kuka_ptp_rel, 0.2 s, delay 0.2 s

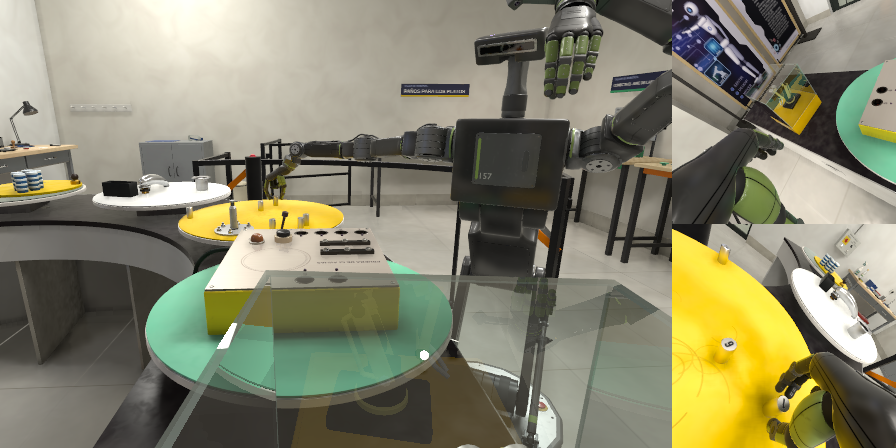R joints 105 120 -95 35 88 -52 -15, -51 -895 129, -1 0 -100, 29 -96 0, 32, tips 15 24 124, 24 70 126, 6 70 125, -10 40 66, -22 39 59. L joints 130 28 -85 86 93 -97 59, 475 95 504, 0 0 -100, -100 0 0, 96, tips 15 12 123, 21 -106 124, 4 -106 125, -13 -107 122, -28 -104 102. Torso joints 380. Base. Camera 1272 104 464, -85 -46 -27, -47 88 0

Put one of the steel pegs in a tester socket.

R: GRIP(19.1)
R: SET_thumb({thumb_x 0.0, thumb_y 2.6, thumb_z 0.0})
R: SET_index({index_x 0.0, index_y -3.0, index_z 0.0})
R: SET_middle({middle_x 0.0, middle_y -5.0, middle_z 0.0})
